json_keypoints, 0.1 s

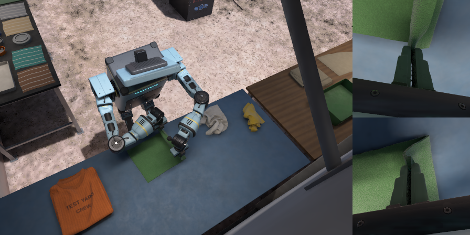R 308 9 893, 0 11 -99, -5 99 11, 3. L 540 24 896, 0 10 -99, -6 99 10, 4. Base. Camera 1047 -419 2323, -45 34 -83, 53 85 6
{"right": {"points": [307.7, -4.2, 1012.6, 308.2, -2.7, 892.0, 306.9, 20.2, 894.5]}, "left": {"points": [540.9, 11.6, 1015.2, 539.7, 36.0, 897.1, 541.1, 12.1, 894.6]}, "base": [0.0, 0.0, 0.000]}

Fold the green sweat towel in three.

{"right": {"points": [308.3, -28.0, 999.6, 308.5, -20.1, 879.4, 307.3, 2.4, 883.0]}, "left": {"points": [540.4, -13.3, 1002.3, 540.1, 15.3, 885.3, 541.3, -4.4, 882.2]}, "base": [0.0, 0.2, 0.000]}
